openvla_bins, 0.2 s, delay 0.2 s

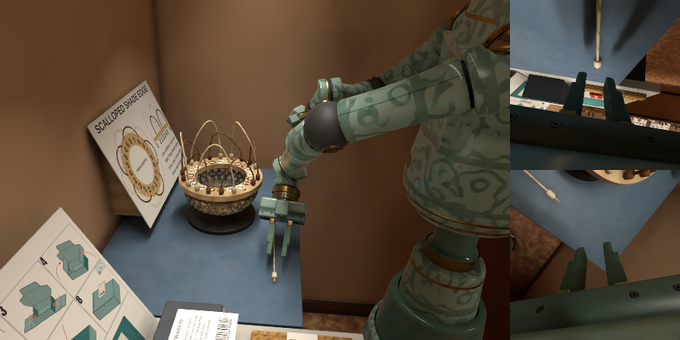R 109 -60 1149, -39 64 66, -71 -66 22, 24. L 52 191 944, -17 94 -30, 98 12 -18, 24. Base. Camera 651, 3 -89 -46

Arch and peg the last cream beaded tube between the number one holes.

128 128 128 128 128 128 55 128 128 128 128 128 128 56 128 128 128
